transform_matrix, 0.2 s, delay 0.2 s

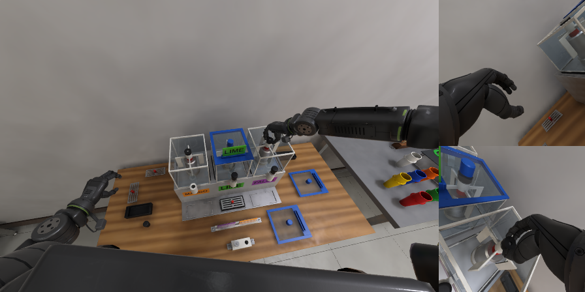R 570 -183 349, 0 0 -100, 80 59 0, 21, tips 12 23 104, 21 56 105, 6 57 105, -8 33 51, -18 33 46. L 334 415 316, 56 0 -83, -83 1 -56, 34, tips 13 -16 105, 20 -62 105, 5 -63 105, -8 -34 55, -18 -33 50. Base. Head 5 52. Camera 127 6 848, 62 5 -79, 8 -100 0
right matrix: -0.594 0.804 -0.003 0.570 0.804 0.594 -0.002 -0.183 0.000 -0.004 -1.000 0.349; gripper: 0.021; thumb: 0.012 0.023 0.104; index: 0.021 0.056 0.105; middle: 0.006 0.057 0.105; ring: -0.008 0.033 0.051; little: -0.018 0.033 0.046
left matrix: -0.007 -0.826 0.563 0.334 -1.000 0.010 0.003 0.415 -0.009 -0.563 -0.826 0.316; gripper: 0.034; thumb: 0.013 -0.016 0.105; index: 0.020 -0.062 0.105; middle: 0.005 -0.063 0.105; ring: -0.008 -0.034 0.055; little: -0.018 -0.033 0.050
base: 0.000 0.000 0.000
head: 0.079 0.904

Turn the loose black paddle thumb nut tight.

right matrix: 0.135 0.991 -0.003 0.570 0.991 -0.135 0.002 -0.183 0.002 -0.003 -1.000 0.350; gripper: 0.006; thumb: 0.017 0.051 0.092; index: 0.018 0.041 0.100; middle: 0.005 0.043 0.099; ring: -0.008 0.033 0.049; little: -0.018 0.034 0.044
left matrix: -0.006 -0.825 0.564 0.334 -1.000 0.010 0.003 0.415 -0.008 -0.564 -0.826 0.316; gripper: 0.035; thumb: 0.013 -0.015 0.105; middle: 0.005 -0.063 0.106; ring: -0.008 -0.034 0.054
